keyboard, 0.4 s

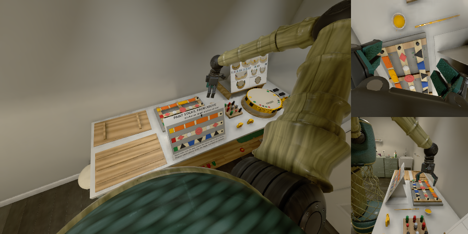R 259 612 763, 0 100 -1, -13 -1 -99, 112. Base. Head -27 50. Camera 819, 0 76 65, 100 0 0

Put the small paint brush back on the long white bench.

> a1 r1
